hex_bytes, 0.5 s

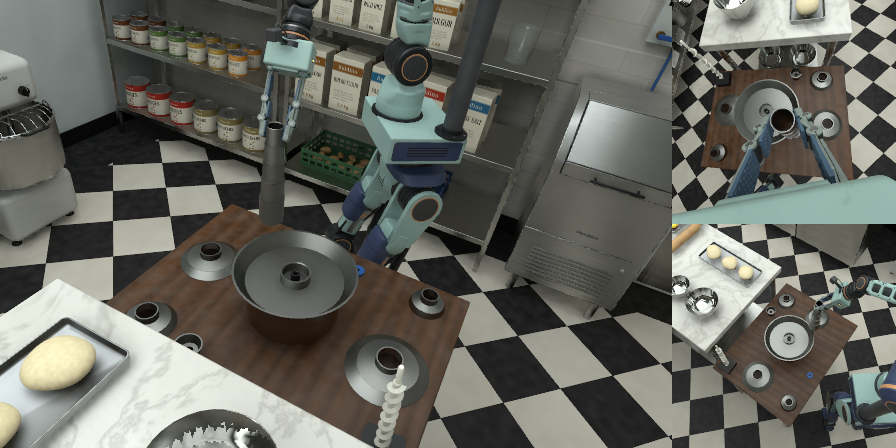R -72 454 904, -11 84 -54, -98 -1 19, 37. Base. Camera 866, 7 60 79, 99 -12 0

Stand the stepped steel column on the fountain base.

BA4491A93887808749D34800800800
